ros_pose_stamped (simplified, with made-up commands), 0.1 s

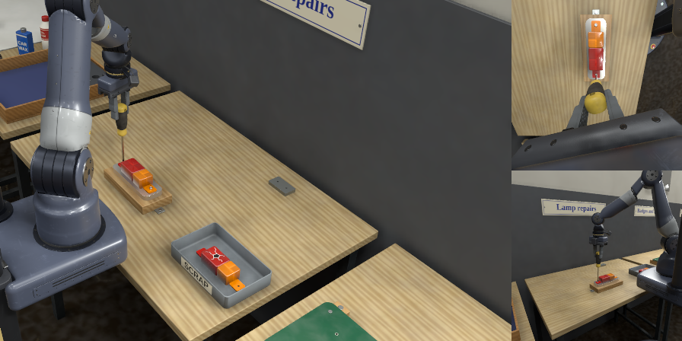R 365 291 230, 0 1 -100, -96 -29 -1, 31. Base. Camera -383 -1091 1136, 56 60 -57, 76 -64 8
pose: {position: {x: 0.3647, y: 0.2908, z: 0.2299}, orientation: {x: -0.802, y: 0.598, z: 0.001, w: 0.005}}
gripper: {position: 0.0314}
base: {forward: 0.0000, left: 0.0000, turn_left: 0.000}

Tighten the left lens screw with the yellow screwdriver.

pose: {position: {x: 0.3650, y: 0.2909, z: 0.2273}, orientation: {x: -0.627, y: 0.779, z: 0.003, w: 0.002}}
gripper: {position: 0.0219}
base: {forward: -0.0002, left: -0.0002, turn_left: 0.000}
